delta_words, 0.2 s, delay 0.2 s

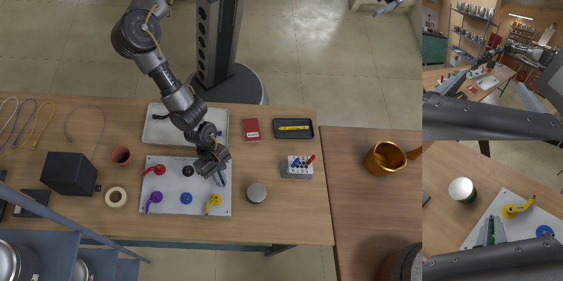R 71 934 307, 34 84 -43, -72 -5 -69, 8. L 483 595 774, -85 7 -52, -52 -13 84, 110. Camera 987, 4 90 44, 100 -4 0

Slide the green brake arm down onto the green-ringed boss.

R down 11 away 1 tipaway 1 close 8 L right 0
